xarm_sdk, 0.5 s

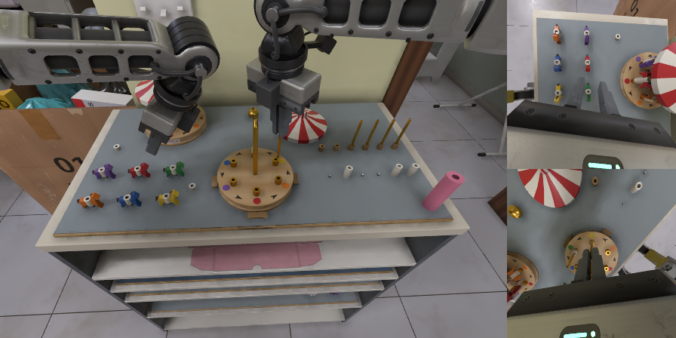R 487 -63 134, 6 -6 -100, -70 -71 0, 4. L 481 173 112, 10 50 -86, 98 -21 0, 26. Base. Head -2 48. Camera 119 -2 431, 67 -2 -74, -3 -100 0
right.set_servo_cartesian([487.1, -63.2, 134.1, 180.0, -5.2, -44.8])
right.set_gripper_position(34)
left.set_servo_cartesian([480.7, 173.3, 111.7, 180.0, -30.5, 78.2])
left.set_gripper_position(203)
base.move(0.0, 0.0, 0.0)
head.move(-1.6, 48.0)

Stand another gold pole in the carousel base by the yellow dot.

right.set_servo_cartesian([485.2, -58.2, 135.1, 180.1, -5.1, -43.8])
right.set_gripper_position(0)
left.set_servo_cartesian([481.0, 194.6, 118.0, 179.9, -30.1, 91.0])
head.move(-1.7, 48.0)
